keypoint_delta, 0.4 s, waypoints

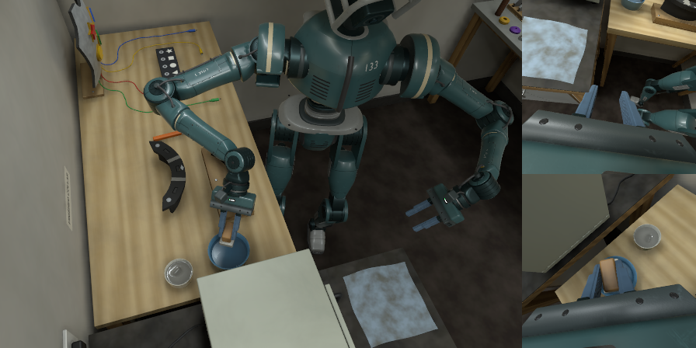R -31 984 491, -13 79 -59, -97 1 23, 24. L 510 1013 564, -69 70 -15, -21 1 98, 40. Base. Camera 1139, 5 82 57, 100 -6 0

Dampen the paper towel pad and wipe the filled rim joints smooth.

R500500500477500505523499495 L500500500500500500500500500 B494507486
